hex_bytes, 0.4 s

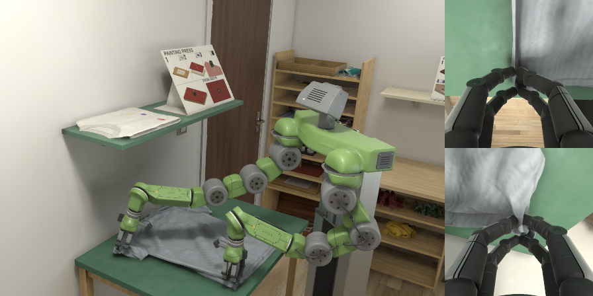R -368 1002 1582, -31 95 0, -1 0 -100, 0, tips 18 -7 148, 18 9 149, -18 5 147, -18 -5 147. L 93 1010 1398, 0 100 0, 50 0 87, 0, tips 18 2 146, 18 -12 147, -18 -9 147, -18 6 147. Base. Camera 1854, 2 33 94, 100 -5 0

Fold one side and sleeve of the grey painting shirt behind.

8166F867C882839997FFF7FF8137F48007E37E78007E27E98008177E880088D7558317FD7FFFEC800800800800800800800800800800800800800800800
